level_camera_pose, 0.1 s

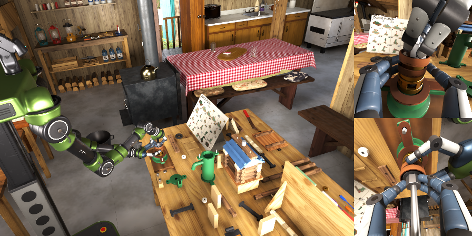R -194 1036 1325, -7 92 38, -98 0 -18, 22, tips 0 -20 144, 12 18 146, -12 19 146. L -203 1081 1327, 95 0 32, 32 -1 -95, 49, tips 0 34 145, 12 -31 146, -12 -34 146. Base. Camera 1190, -4 54 84, 100 7 0
R451759581493592538402500482022t500500500i500500500m500500500 L449770582595500532532499405049t500500500i500500500m500500500 B500500500

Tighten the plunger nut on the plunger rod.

R451759581502592539400501503007t500516494i500488496m500487495 L449770582595500532532500405035t500483496i500509498m500513497
